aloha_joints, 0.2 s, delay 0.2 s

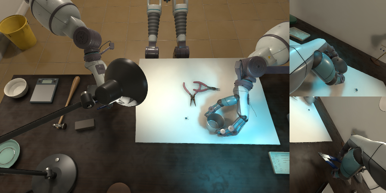R joints 144 72 -122 125 -148 38 -135, 732 -290 61, 40 -15 -91, 79 57 25, 26, tips 23 25 154, 22 87 155, 9 56 79. L joints 104 61 -86 114 16 -32 136, 817 149 45, 35 -77 -53, -91 -41 0, 54, tips 22 -19 153, 30 -94 154, 6 -93 154. Torso joints 273. Camera 1100 -86 741, -50 -5 -87, -3 100 -5
[1.820, 1.060, -1.506, 1.981, 0.279, -0.562, 2.381, 0.46, 0.022, -0.019, 0.153, 0.030, -0.094, 0.154, 0.006, -0.093, 0.154, 2.506, 1.248, -2.131, 2.185, -2.585, 0.667, -2.351, 0.22, 0.023, 0.025, 0.154, 0.022, 0.087, 0.155, 0.009, 0.056, 0.079, 0.273]

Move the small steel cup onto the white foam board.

[1.820, 1.060, -1.506, 1.981, 0.278, -0.561, 2.381, 0.49, 0.022, -0.016, 0.153, 0.030, -0.096, 0.154, 0.005, -0.095, 0.154, 2.506, 1.248, -2.131, 2.185, -2.584, 0.667, -2.351, 0.09, 0.024, 0.037, 0.152, 0.023, 0.075, 0.153, 0.009, 0.056, 0.079, 0.273]
